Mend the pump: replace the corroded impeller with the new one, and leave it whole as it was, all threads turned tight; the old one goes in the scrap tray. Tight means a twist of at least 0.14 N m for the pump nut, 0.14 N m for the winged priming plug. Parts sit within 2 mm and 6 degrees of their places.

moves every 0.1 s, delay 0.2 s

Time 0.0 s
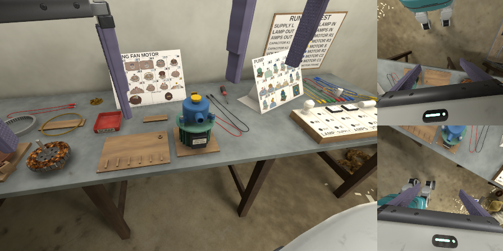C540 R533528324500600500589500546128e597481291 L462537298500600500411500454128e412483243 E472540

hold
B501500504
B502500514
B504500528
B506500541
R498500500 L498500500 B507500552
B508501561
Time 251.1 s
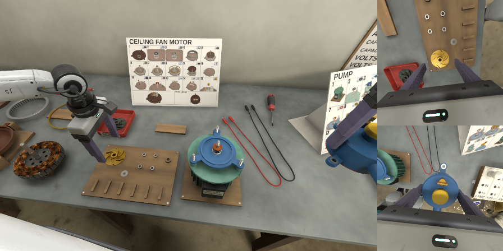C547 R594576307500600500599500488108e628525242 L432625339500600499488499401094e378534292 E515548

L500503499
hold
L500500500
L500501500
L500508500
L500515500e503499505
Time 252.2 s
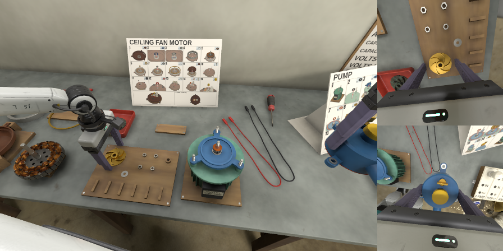C547 R594576307500600500599500488108e628526242 L432636339500600500487500401094e380536295 E515548

L500500500500500500460
L500500500500500500460
L500500500500500500460
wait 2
L499500499500500500460
L499500499500500500490
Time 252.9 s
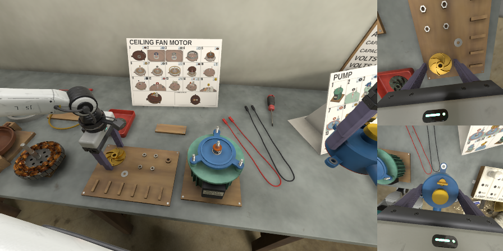C547 R594576307500600500599500488108e628526242 L432637339500600500488500401075e381536295 E515548

L499500499500500500490
L499500499500500500490
hold
hold
L500500500
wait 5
L500500501
hold
L500500500
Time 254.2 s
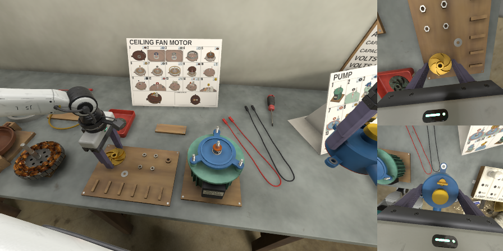C547 R594576307500600500599500488108e628526242 L432637339500600500488500401075e381536295 E515548

hold
L500498499
L500488499
L500474500
L500460500
L500448500
L499443499
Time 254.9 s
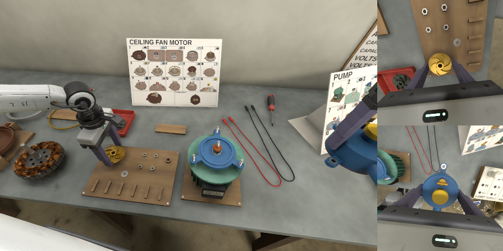C547 R594576307500600500599500488108e628526242 L432629339500600500488500401075e379534292 E515548

L501442499
L507442498
L515444496500500500500e505483505
L528452494
L540461492
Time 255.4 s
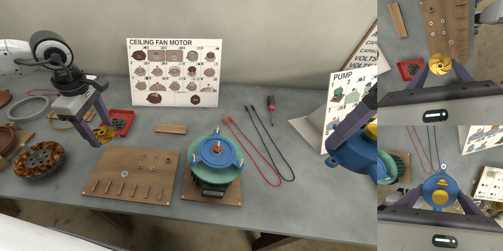C547 R594576307500600500599500488108e628526242 L435595338500600500488500401075e377527290 E515548

L549474490
L554485489e531482528
L556493488e536483528
L557497488e539486527
L557499489e544488526
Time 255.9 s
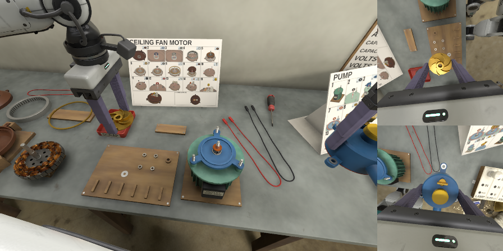C547 R594576307500600500599500488108e628525242 L463582333499600500488500401075e393517304 E515548

L558499489e546489523
L558499488e549491520
L557499488e551494517
L557499488e553495513
L557500489e553495508
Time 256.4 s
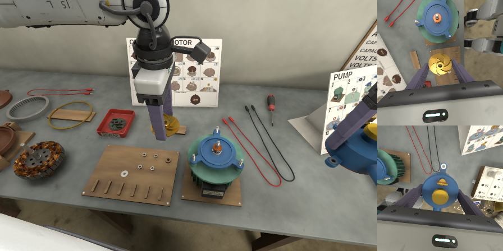C547 R594576307500600500599500488108e628525242 L495582326499600500488500401075e421511317 E515548

L553501489e550497504
L545504490e543501502
L527510495e525506502
L508515499e507507502
L499511500
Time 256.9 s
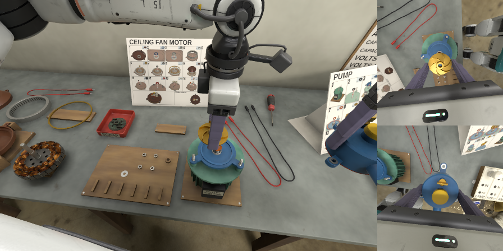C547 R594576307500600500599500488108e628526242 L520584321499600500488500401075e445511319 E515548

hold
hold
hold
hold
hold
L499498500
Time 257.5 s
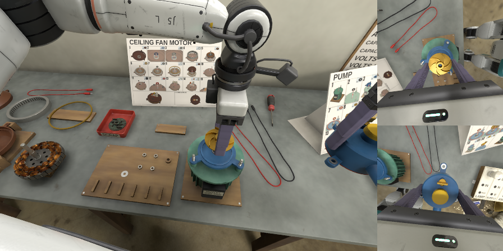C547 R594576307500600500599500488108e628526242 L520587321500600500487500401075e445512319 E515548

hold
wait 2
L499503499
L499507499
L499508499
L499508499
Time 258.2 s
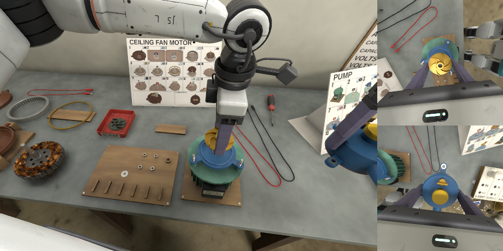C547 R594576307500600500599500488108e628526242 L520589321500600500487500401075e445513320 E515548

L500508499
L500507500
L500506500
L499506499
L499507499
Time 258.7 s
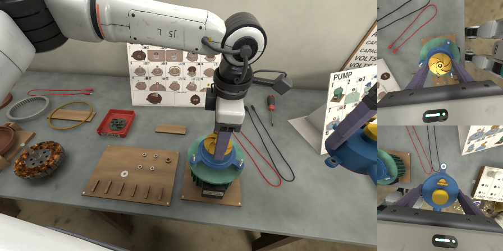C547 R594576307500600500599500488108e628526242 L520593321500600500487500401075e446515320 E515548

L499507500
hold
hold
hold
L499502499500500500519
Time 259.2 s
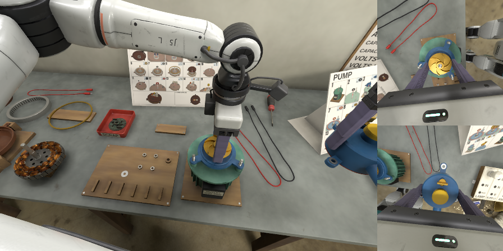C547 R594576307500600500599500488108e628526242 L520595321500600500487500401075e446516321 E515548

hold
hold
hold
L500492500500500500460
L500480500500500500460
L488473499500498500460
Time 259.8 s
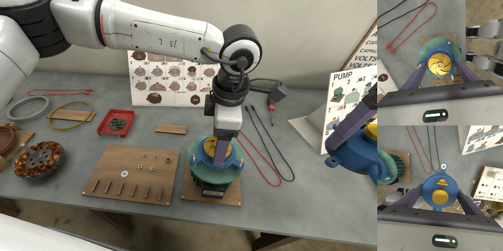C547 R594576307500600500599500488108e628526242 L520595321500600500488500401094e446516321 E515548

L468474499500494500460
L450482500500490500465
L441492500500488500500e442494491
L437499500500488500500e439499486
L436501500499488500500e438504481
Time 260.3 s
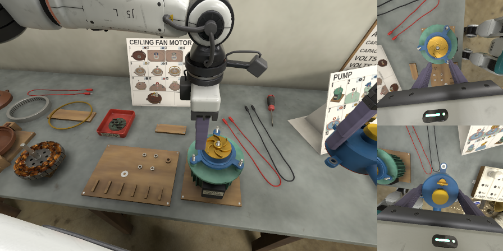C547 R594576307500600500599500488108e628526242 L498584321501600501503501400054e426511318 E515548

L436501499499488501500
L436501499499488501500
L436505500500487501500
L437511500500487501500
L443522500499488501500
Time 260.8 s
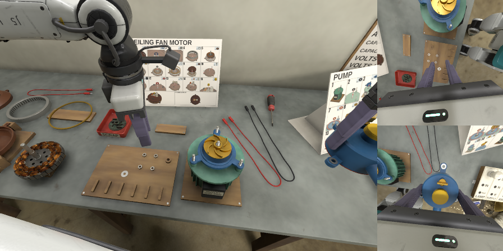C547 R594576307500600500599500488108e628526242 L463586322501600501527500404036e392516303 E515548

L452536500499490501500
L466548500500494502500e480518479
L483557499
L494558500500499501500
L498555500
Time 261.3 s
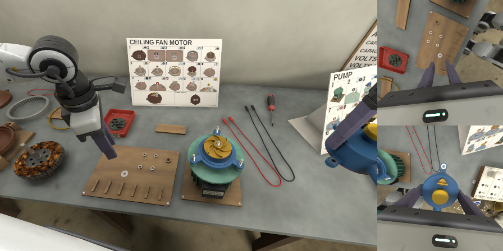C547 R594576307500600500599500488108e628525242 L445607322500600500538500408036e377528290 E515548

L499545499
L500532499
L500519500
hold
hold
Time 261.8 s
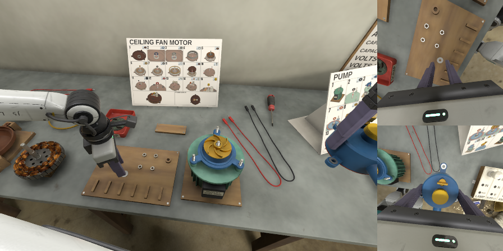C547 R594576307500600500599500488108e628525242 L444629322500600499539500408036e380534294 E515548

hold
L501509500
L501517500e504502507
L500518499e504502505
L500514500e502503503
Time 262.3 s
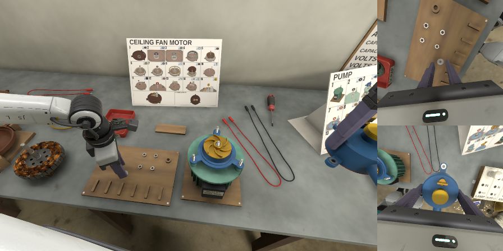C547 R594576307500600500599500488108e628525242 L445633322500600499539500408036e381534296 E515548

L500508499e500502501
hold
hold
L500501500500500500464
hold
hold
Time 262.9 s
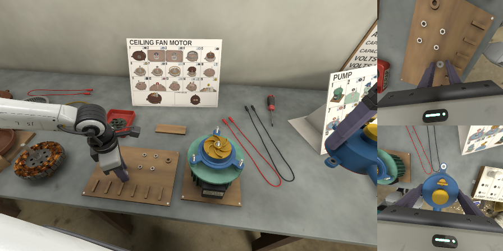C547 R594576307500600500599500488108e628526242 L445637322500600500539500408036e382536297 E515548

hold
hold
hold
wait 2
L499489499
L499475499
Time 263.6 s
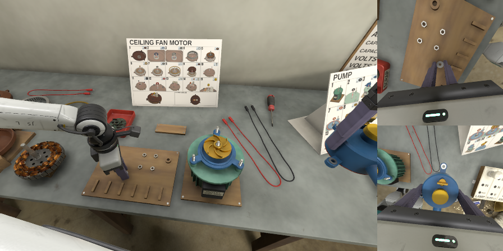C547 R594576307500600500599500488108e628526242 L445637322500600500539500408023e382536297 E515548

L500460500
L500450499
L499444499
L500442499e495484492
L506443499e500482499
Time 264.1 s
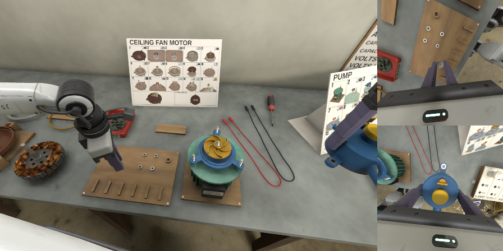C547 R594576307500600500599500488108e628526242 L445614322500600501539500408023e378531291 E515548

L514445500e508479508
L527451500
L539460499
L549473499
L555483499
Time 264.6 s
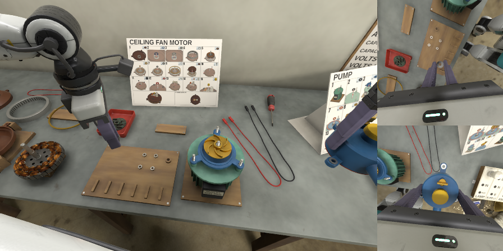C547 R594576307500600500599500488108e628525242 L456586322499600500539500408023e385518297 E515548

L557492499e549481530
L557497499e550485526
L558499500e552489522
L558500500e554492518
L558500500e554495514
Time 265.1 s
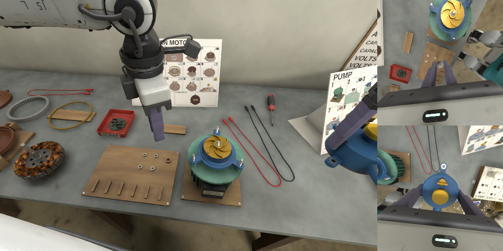C547 R594576307500600500599500488108e628525242 L491581321499600499539500408023e414509314 E515548

L558500500e554498510
L554502499e551499505
L546505500
L527512501
L508516501
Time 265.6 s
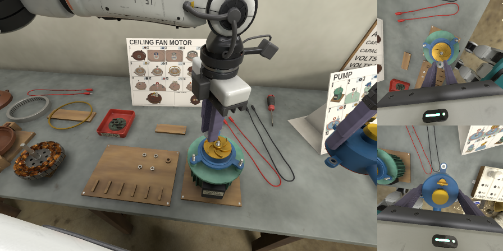C547 R594576307500600500599500488108e628525242 L518582321499600499539500408023e444507318 E515548

L499510501
L498503500
hold
hold
L499503501
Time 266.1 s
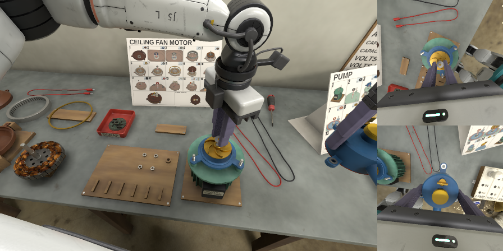C547 R594576307500600500599500488108e628526242 L520587321500600500539500408023e446510319 E515548

L499507501
L500508500
L500507499
L499507499
L499506500
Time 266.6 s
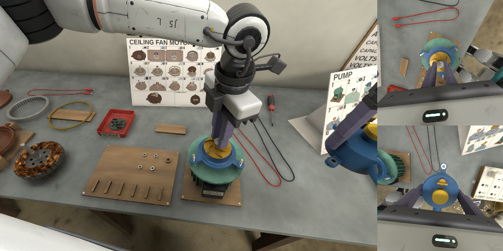C547 R594576307500600500599500488108e628526242 L521591321500600500539500408023e446511319 E515548

L500503500
hold
hold
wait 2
L499500499500500499513
hold
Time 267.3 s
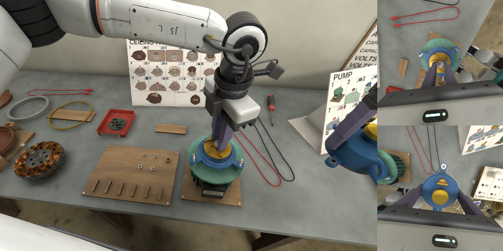C547 R594576307500600500599500488108e628526242 L521592321500600500539500408023e446512319 E515548

hold
hold
L499497500500500500487
L499487500
L496478500
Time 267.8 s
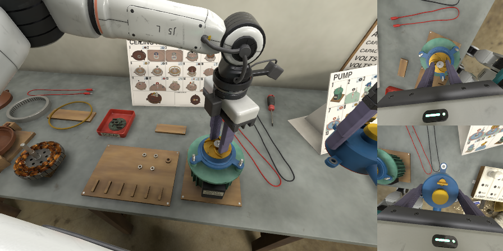C547 R594576307500600500599500488108e628525242 L520592321500600500539500408036e446512319 E515548

L479480501
L459486503
L447493505
L442498505
L442501505500500501500e446502487
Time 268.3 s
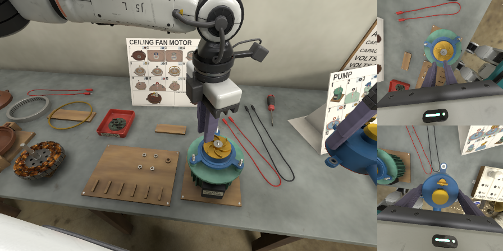C547 R594576307500600500599500488108e628526242 L505583323501600500539500408023e429509318 E515548

L443505505
L445514505
L449525504
L462538503
L476548502
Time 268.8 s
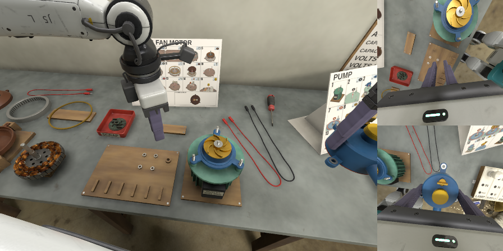C547 R594576307500600500599500488108e628526242 L475589326501600500539500408023e401515309 E515548

L488554501e497519502
L496555500
L499551500
L500544499
L500533499
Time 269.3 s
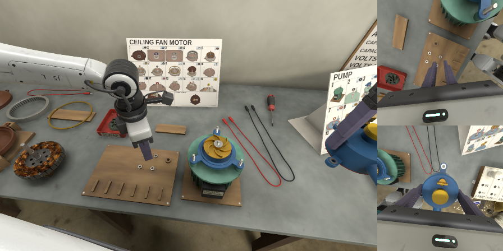C547 R594576307500600500599500488108e628525242 L468618327500600500539500408023e399527310 E515548

L500522500
L499510500
L499503499
hold
hold
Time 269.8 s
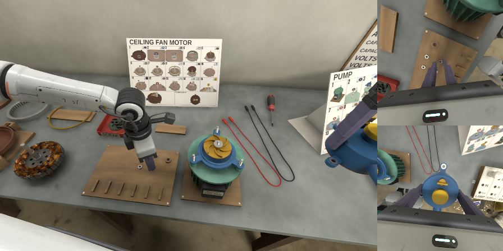C547 R594576307500600500599500488108e628525242 L468629326500600500539500408023e400532312 E515548

L500507500500498500500
L501515500500496500500
L501517500
L500513500e505503503
L500507499
hold
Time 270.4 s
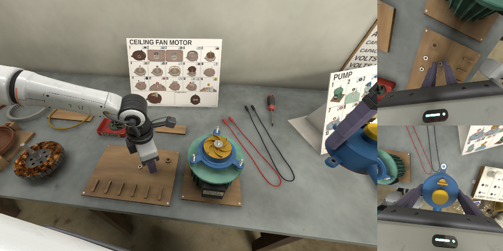C547 R594576307500600500599500488108e628525242 L469636326500600500542500409023e403535313 E515548

hold
L499500500500500500477
hold
hold
L500499499
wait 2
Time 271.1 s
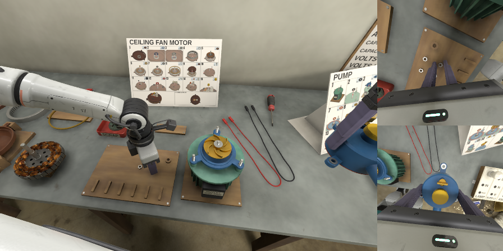C547 R594576307500600500599500488108e628526242 L469636327500600500542500409016e403535313 E515548

hold
hold
L499488500500496500500
L499475500500489500500
L499462499500478500500
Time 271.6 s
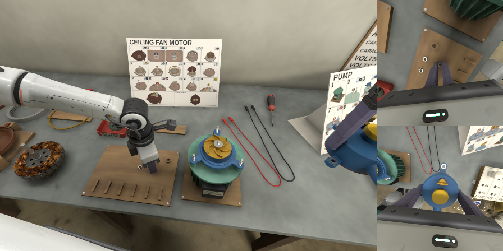C547 R594576307500600500599500488108e628526242 L469634326500600500544500410012e402534313 E515548

L500451499500467500500
L500445499500462500500e493477493
L500444499500460500500e495475493
L503445499499457500500e499476495
L509448498499456500500e506477499
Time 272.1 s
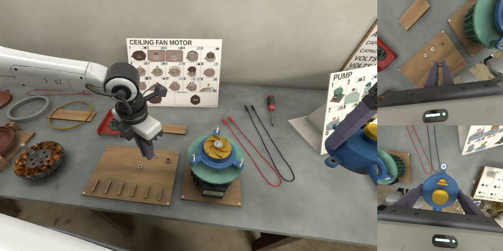C547 R594576307500600500599500488108e628526242 L469608326501600501588500452012e397523309 E515548

L518455498499455500500e515477504
L526463497499455500500e524477508
L534471496500455500500e533478511
L542479496500455500500e540478512
L549488495500456500500
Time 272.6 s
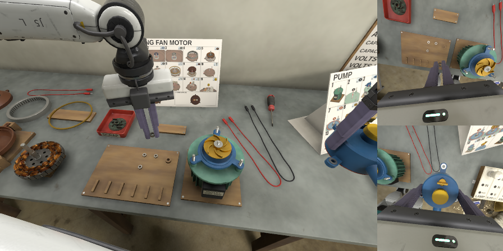C547 R594576307500600500599500488108e628526242 L481584325500600500593500536012e407510311 E515548

L554495494500456499500
L556498494500457499500
L555500494500460499500
L547504495500466499500
L536508496501473499500
